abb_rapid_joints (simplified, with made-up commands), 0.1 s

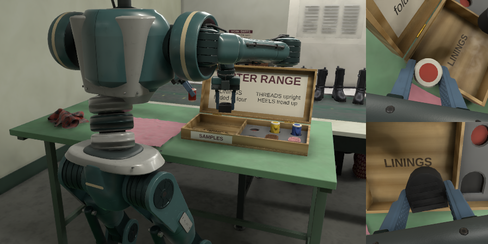R joints 84 36 -94 97 -97 84 44, 473 -147 127, 1 -2 -100, 29 -96 2, 50. L joints 101 29 -121 93 -72 29 -12, 533 29 154, 24 -54 -80, -91 -42 1, 34. Torso joints 428. Base. Camera -775 -589 493, 85 43 -31, 45 -89 0
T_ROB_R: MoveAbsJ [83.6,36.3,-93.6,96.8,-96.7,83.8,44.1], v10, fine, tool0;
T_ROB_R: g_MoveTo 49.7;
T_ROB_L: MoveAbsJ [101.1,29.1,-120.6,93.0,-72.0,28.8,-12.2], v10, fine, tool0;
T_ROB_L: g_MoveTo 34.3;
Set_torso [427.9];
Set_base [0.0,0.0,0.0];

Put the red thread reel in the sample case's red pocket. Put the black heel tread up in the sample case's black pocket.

T_ROB_R: MoveAbsJ [83.7,36.3,-93.6,97.0,-96.7,83.9,44.3], v400, fine, tool0;
T_ROB_R: g_MoveTo 39.9;
T_ROB_L: MoveAbsJ [101.3,29.2,-120.8,93.2,-72.1,28.7,-12.0], v400, fine, tool0;
T_ROB_L: g_MoveTo 21.1;
Set_base [2.1,-18.2,-5.3];
